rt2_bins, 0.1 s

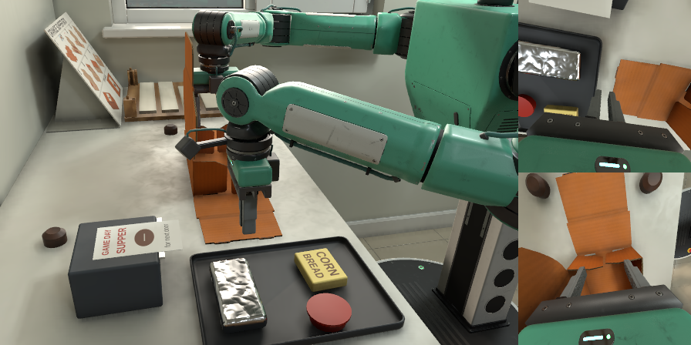R 658 -100 86, 0 -1 -100, -100 2 0, 72. L 666 296 49, 0 -1 -100, -2 -100 1, 14. Base. Camera 795 873 421, -22 -87 -43, -97 23 2

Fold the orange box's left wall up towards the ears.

0 128 128 128 128 128 128 88 128 129 127 129 128 128 224 128 128 128
